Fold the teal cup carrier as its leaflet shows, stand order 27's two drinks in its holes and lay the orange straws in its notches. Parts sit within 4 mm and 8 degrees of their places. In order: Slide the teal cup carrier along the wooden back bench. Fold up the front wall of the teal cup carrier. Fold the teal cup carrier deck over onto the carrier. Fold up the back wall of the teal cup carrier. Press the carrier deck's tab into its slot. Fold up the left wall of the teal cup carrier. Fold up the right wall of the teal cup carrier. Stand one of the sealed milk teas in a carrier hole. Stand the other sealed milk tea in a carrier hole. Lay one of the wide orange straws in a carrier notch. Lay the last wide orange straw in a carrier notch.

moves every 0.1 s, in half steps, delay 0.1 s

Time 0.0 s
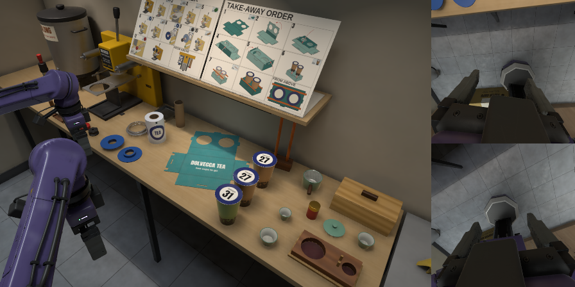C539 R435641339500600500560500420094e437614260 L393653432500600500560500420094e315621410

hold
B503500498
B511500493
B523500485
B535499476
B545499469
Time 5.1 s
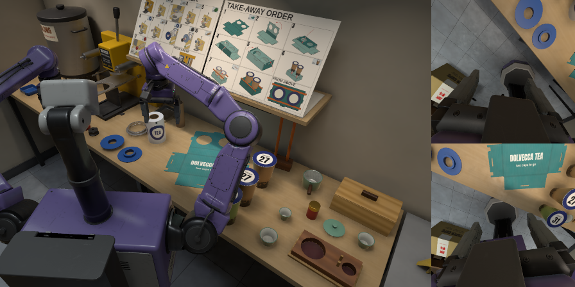C539 R456641451500600500600500496094e520614403 L358653477500600500600500496094e326621404

R504500500
L503500501
hold
hold
hold
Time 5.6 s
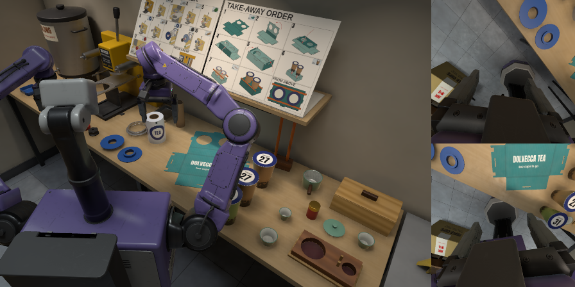C539 R455641452500600500600500498094e518614406 L356653477500600500600500498094e325621402

hold
R509510504501510502493 L520508491504510503496
R518520508503522501481 L542516481507522505488
R533536514504538503500 L570528469513536507500
R541544516505550504487 L585534460515544507492
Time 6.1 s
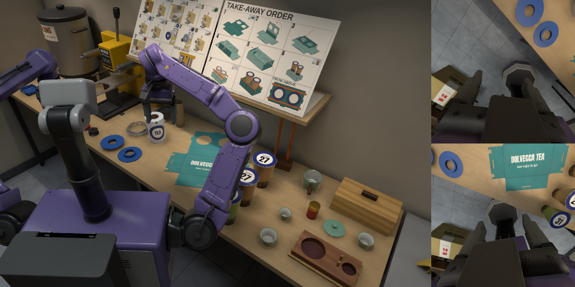C539 R456644453499600501599501490075e520615406 L360655475498600503599502490082e324621401

R546554518505560504500 L595540453517550507500e482514496
R547558520503564505489 L599540448517554507491e485516501
R548562521502564504500 L597540444516556505500
R548564521500566504489 L595542441515558503492
R547568524499566503500 L594542439514558501500
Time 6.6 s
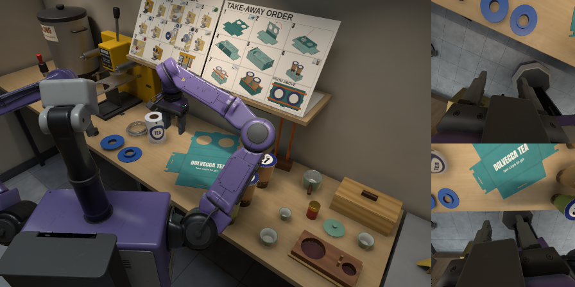C539 R466656458497600504585504448041e530623406 L381664465496599517588511454058e321623400

R547570524499566503489 L595544436513558499492e498512513
R548572529498566501500 L595544436515558499500e501512518
R547574531498566501497 L594546435514558497491e504514523
R547578536496566502500 L594546435514558497500e509512525
R549582539496564502500 L592548436513558495494e513512527
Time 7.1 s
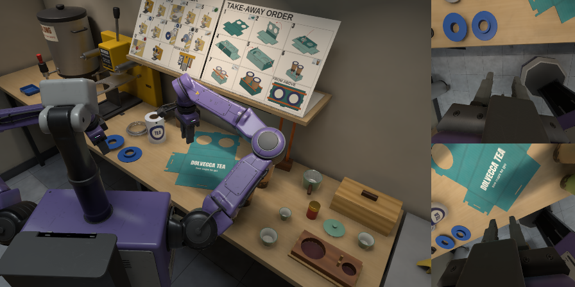C539 R476671464498600504550505413026e538631406 L401673451506596528561519423040e321625403

R550586546496564500500 L592552436515556494500e517510532
R551588547495564498500 L592554436516556491500e522510536
R548588551496564497500 L592556436516556491500e528510542
R545584548496560497500 L593556437515554490500e537512546
R539572542497548499500 L594558439515552490500e544514551
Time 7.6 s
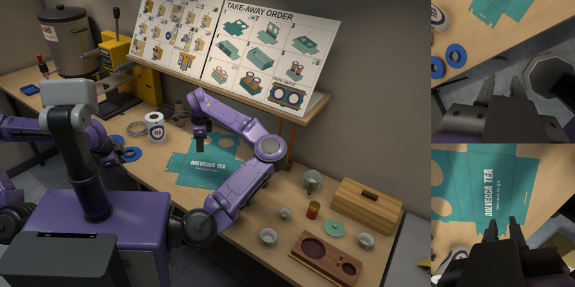C539 R488692475499600501499501400026e542642410 L424686436524591533521528407034e327627412

R530556534497536499500 L594562442516552487497e554516553
R518532520499520498500 L593562445516550487497e561518558
R508514510 L590562448516548487500e566522557
R501502502502502499500 L577554458514540488500e565524551
L561544466511530492500e552520540
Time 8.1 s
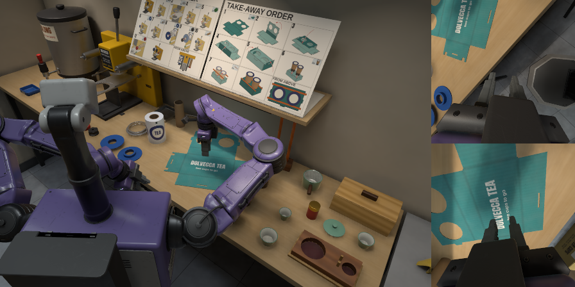C539 R492699479500600499483499402026e542645412 L442698425542585532492538408031e337630422

L538526482508518493500
hold
L504504500
hold
hold
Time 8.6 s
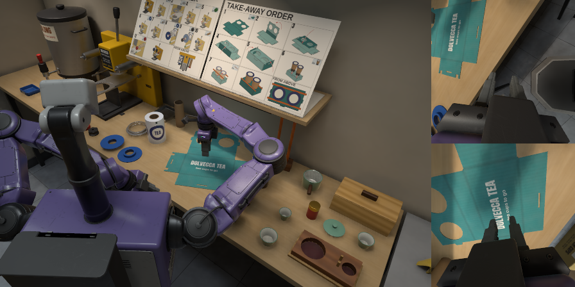C539 R492699479500600500482500402026e542645412 L448702422548582531484543411031e344632427

R501524502 L510516506
R502550504 L519532514
R503582505 L527548520
R505594509 L528548521497498499500
R505584504 L518534513
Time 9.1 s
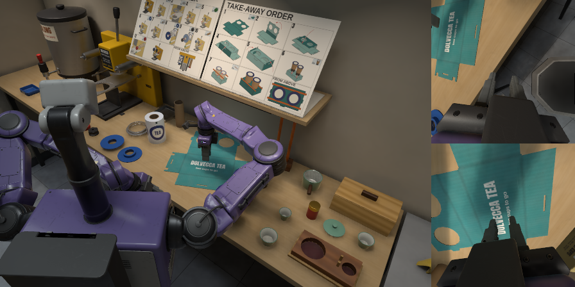C539 R492708480500600500482500402026e542647413 L451708424548582530484543411031e348634429

R504564503
R500542500
R500530500
R500518500
R499510498
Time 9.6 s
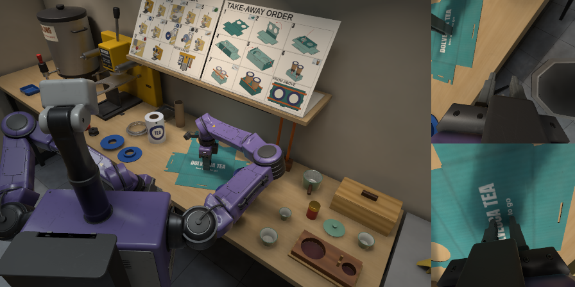C539 R493720480500600500483500402026e543653414 L453711426548582530485542410031e351637431

R491508487 L501500502
R481508474
R473508463
R468508458
R468508458
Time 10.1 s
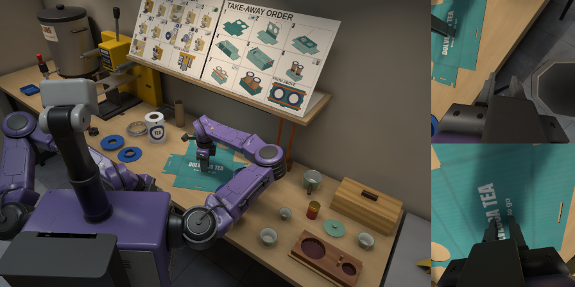C539 R490720477500600500482500402025e543653413 L453711426548582530485542410031e351637431

R468508458
R468508458
R467508456
R467508456
R467508456 L500500500
